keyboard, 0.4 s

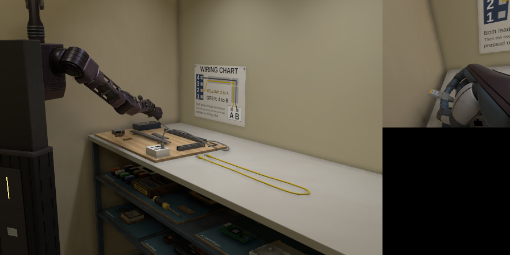R -218 366 2153, -33 59 74, 88 -9 47, 3, tips 13 27 91, 15 46 92, 6 38 52, -8 36 46, -18 36 42. Base. Camera 1287, 0 20 98, 100 0 0

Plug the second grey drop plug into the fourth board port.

> d2 r3 s4 k5 q5 l14 x3
